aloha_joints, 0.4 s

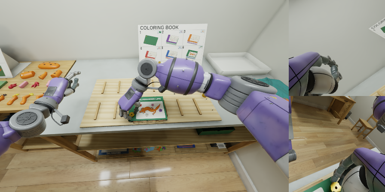R joints 98 24 -79 92 101 -73 -61, 428 37 43, 1 -1 -100, -53 85 -1, 17, tips 15 31 124, 23 62 124, 6 63 125, -11 43 56. L joints 59 79 -60 121 -44 -40 117, 552 293 114, 75 -8 -66, -66 7 -75, 0, tips 33 -78 95, 29 -110 121, 5 -40 64, -10 -38 59. Torso joints 382. Base. Head -3 49. Camera 178 -5 458, 65 -4 -76, -6 -100 0
[1.027, 1.376, -1.049, 2.103, -0.767, -0.690, 2.039, 0.00, 0.033, -0.078, 0.095, 0.029, -0.110, 0.121, 0.005, -0.040, 0.064, -0.010, -0.038, 0.059, 1.702, 0.414, -1.373, 1.604, 1.759, -1.277, -1.059, 0.17, 0.015, 0.031, 0.124, 0.023, 0.062, 0.124, 0.006, 0.063, 0.125, -0.011, 0.043, 0.056, 0.382, 0.000, 0.000, 0.000, -0.060, 0.862]

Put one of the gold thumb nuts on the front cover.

[1.028, 1.375, -1.049, 2.103, -0.765, -0.690, 2.037, 0.00, 0.032, -0.078, 0.095, 0.029, -0.110, 0.121, 0.005, -0.040, 0.064, -0.010, -0.038, 0.059, 1.632, 0.581, -1.396, 1.996, 1.115, -1.011, 0.118, 0.02, 0.015, 0.044, 0.120, 0.023, 0.058, 0.123, 0.006, 0.054, 0.122, -0.011, 0.043, 0.056, 0.382, 0.000, 0.000, 0.000, -0.062, 0.862]
